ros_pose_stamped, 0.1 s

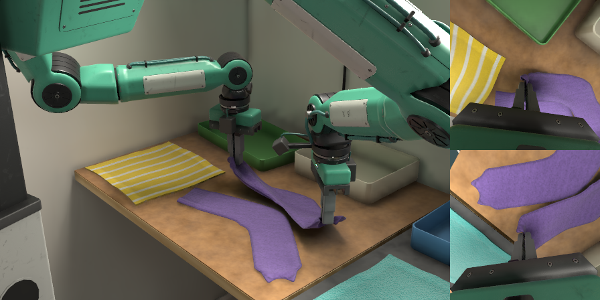R 399 -306 70, 0 0 -100, 76 65 0, 3. L 516 -13 70, 0 -2 -100, 11 -99 2, 4. Base. Camera -484 -729 639, 73 55 -41, 59 -81 -2
right_pose: {position: {x: 0.3994, y: -0.3057, z: 0.0701}, orientation: {x: -0.418, y: -0.909, z: 0.001, w: 0.001}}
right_gripper: {position: 0.0029}
left_pose: {position: {x: 0.5162, y: -0.0128, z: 0.0705}, orientation: {x: 0.998, y: 0.056, z: 0.002, w: 0.008}}
left_gripper: {position: 0.0038}
base: {forward: 0.0000, left: 0.0000, turn_left: 0.000}

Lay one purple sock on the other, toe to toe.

right_pose: {position: {x: 0.3915, y: -0.3032, z: 0.0822}, orientation: {x: -0.418, y: -0.908, z: 0.002, w: 0.003}}
right_gripper: {position: 0.0051}
left_pose: {position: {x: 0.5084, y: -0.0094, z: 0.0817}, orientation: {x: 0.998, y: 0.055, z: 0.000, w: 0.006}}
left_gripper: {position: 0.0058}
base: {forward: -0.0001, left: 0.0001, turn_left: 0.000}
